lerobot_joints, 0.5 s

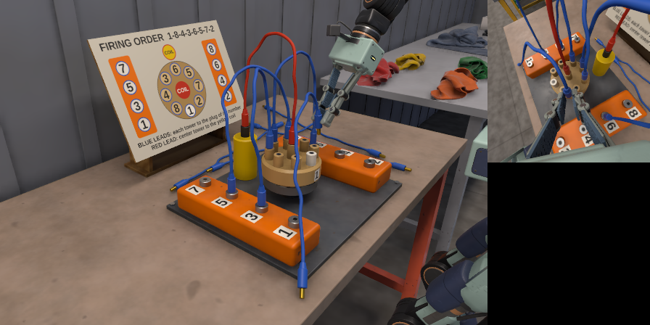R joints 0 11 14 133 57 32 -110, 395 225 992, 15 53 -83, 97 -26 0, 16. Torso joints 364. Base. Camera -32 1007 1311, 58 -68 -45, -76 -65 0
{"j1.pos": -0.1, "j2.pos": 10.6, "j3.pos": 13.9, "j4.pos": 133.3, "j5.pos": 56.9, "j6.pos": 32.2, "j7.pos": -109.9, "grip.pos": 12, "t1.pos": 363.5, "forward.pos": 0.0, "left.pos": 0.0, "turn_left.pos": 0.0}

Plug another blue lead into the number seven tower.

{"j1.pos": 2.3, "j2.pos": 14.6, "j3.pos": 16.1, "j4.pos": 132.7, "j5.pos": 69.9, "j6.pos": 29.8, "j7.pos": -120.2, "grip.pos": 0, "t1.pos": 363.5, "forward.pos": -0.1, "left.pos": 0.2, "turn_left.pos": 0.0}
